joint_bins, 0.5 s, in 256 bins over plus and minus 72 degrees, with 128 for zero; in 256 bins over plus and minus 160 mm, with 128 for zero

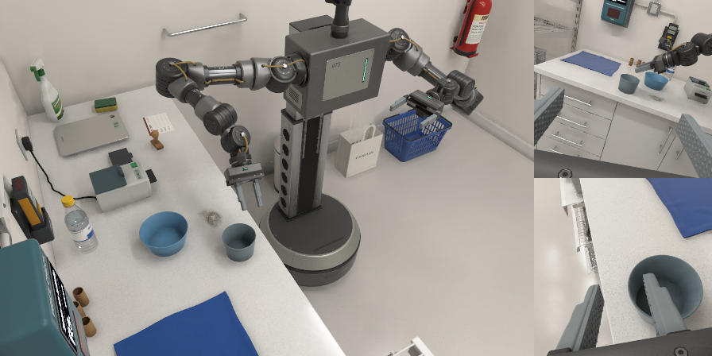R joints 55 106 -66 132 -30 -28 -71, 440 -560 151, 78 -14 -61, -11 -99 8, 40. L joints 48 38 -33 137 -45 -5 -91, 425 32 275, 19 -98 -7, -98 -20 4, 110. Torso joints 754. Camera 1234 -936 1066, -65 35 -68, 47 88 0

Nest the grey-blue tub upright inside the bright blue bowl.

126 123 117 122 145 124 115 93 128 128 128 128 128 128 128 255 128
